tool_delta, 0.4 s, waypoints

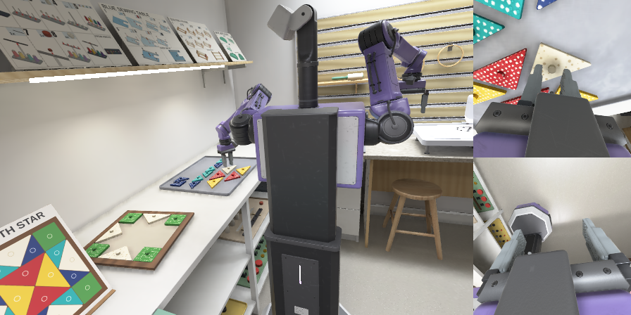R 709 241 1118, 0 100 0, 92 0 -40, 94. L -105 517 1444, 0 100 0, 83 0 55, 32. Base. Camera 564, -3 32 95, 99 11 0

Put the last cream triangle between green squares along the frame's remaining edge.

R500500500 L500500517500500500500 B500500500
